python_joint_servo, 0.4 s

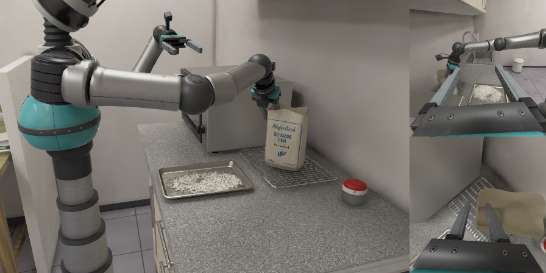R joints 80 16 -70 58 -104 62 -3, 629 8 172, 44 41 -80, 67 -74 -1, 35. L joints 36 40 11 111 -64 87 -30, 376 144 379, 20 -97 -17, -98 -20 -1, 80. Torso joints 330. Camera 131 -953 496, 25 90 -35, 96 -27 0
right.servo_j([1.397, 0.277, -1.230, 1.012, -1.822, 1.081, -0.059])
right.gripper.move(0.035)
left.servo_j([0.622, 0.698, 0.189, 1.930, -1.116, 1.520, -0.532])
left.gripper.move(0.080)
torso.move(0.330)

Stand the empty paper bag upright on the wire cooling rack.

right.servo_j([1.425, 0.354, -1.220, 1.143, -1.813, 1.136, 0.002])
left.servo_j([0.622, 0.698, 0.189, 1.931, -1.116, 1.520, -0.531])
